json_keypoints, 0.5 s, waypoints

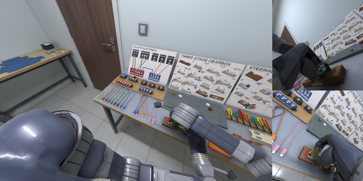R 440 -41 80, 0 0 -100, 100 -7 0, 14, tips 8 33 123, 24 62 125, 5 61 124, -10 43 56, -22 42 51. L 432 -150 71, 80 27 -54, -50 -18 -84, 0, tips 21 -44 80, 17 -47 124, 6 -43 74, -10 -40 66, -22 -38 60. Base. Camera 105 33 573, 64 31 -70, 43 -90 0
{"right": {"points": [440.5, -40.9, 200.3, 423.6, -40.1, 80.3, 457.1, -42.4, 80.3], "thumb": [8.5, 32.6, 123.0], "index": [24.4, 61.7, 124.8], "middle": [5.4, 60.7, 124.2], "ring": [-10.0, 43.3, 55.5], "little": [-21.8, 41.8, 50.7]}, "left": {"points": [335.7, -181.9, 134.9, 426.8, -151.8, 62.2, 436.9, -148.2, 79.1], "thumb": [20.7, -43.7, 80.3], "index": [17.2, -47.4, 124.3], "middle": [6.3, -43.1, 74.2], "ring": [-9.9, -40.4, 66.2], "little": [-22.3, -38.3, 60.1]}, "base": [0.0, 0.0, 0.000]}

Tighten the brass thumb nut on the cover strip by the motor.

{"right": {"points": [441.1, -39.3, 200.3, 418.6, -38.0, 80.4, 462.7, -40.9, 80.3], "thumb": [9.3, 24.5, 123.4], "index": [24.5, 69.1, 125.0], "middle": [5.6, 68.2, 124.6], "ring": [-10.0, 42.9, 55.5], "little": [-21.2, 41.0, 51.3]}, "left": {"points": [337.2, -179.9, 128.9, 427.3, -149.1, 55.2, 437.6, -145.5, 72.0], "thumb": [21.4, -44.4, 80.9], "index": [20.2, -33.9, 118.5], "middle": [6.1, -42.8, 74.8], "ring": [-9.9, -40.6, 66.1], "little": [-22.4, -38.6, 60.6]}, "base": [0.0, 0.1, 0.001]}
